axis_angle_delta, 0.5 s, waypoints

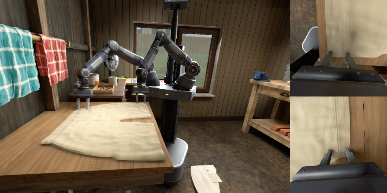R 624 -374 817, 22 14 -97, 55 -84 1, 45. L 302 -117 814, 0 0 -100, 55 -83 0, 46. Base. Camera 1185 368 1156, -85 -43 -28, -46 89 4

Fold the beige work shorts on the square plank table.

right position: -0.4 0.5 -0.3; rotation: 0.86 -0.51 0.08 0.6; gripper: 2.8
left position: 0.3 -0.5 -0.3; rotation: -0.09 -0.05 -0.99 0.5; gripper: 2.6
base: 0.0 0.0 0.0
